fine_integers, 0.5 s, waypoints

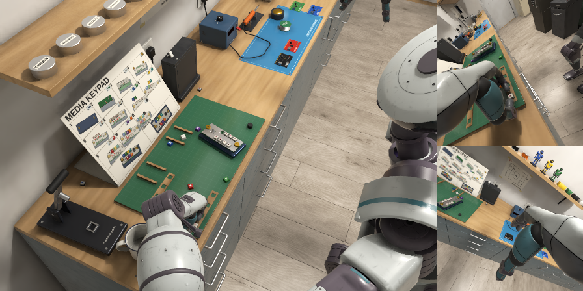R 326 -561 405, 0 0 -100, 100 -9 0, 119, tips 21 -14 152, 30 130 154, 6 130 155. L 576 198 19, 0 6 -100, 0 100 6, 10, tips 24 -37 133, 26 -80 135, 9 -54 93. Camera 262 696 1097, 27 -58 -77, -90 -43 1
32637,-56109,40492,23201,21174,47,11900,2132,-1360,15191,2993,12959,15360,576,13026,15451,57596,19816,1924,13,31387,889,979,2389,-3692,13346,2611,-8008,13502,867,-5415,9265

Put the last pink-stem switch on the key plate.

32662,-56109,40478,23204,21171,41,11900,2124,-1353,15192,2996,12954,15362,572,13023,15453,57460,19750,1419,82,31446,838,557,2388,-4092,13346,2611,-7508,13502,868,-5399,9232
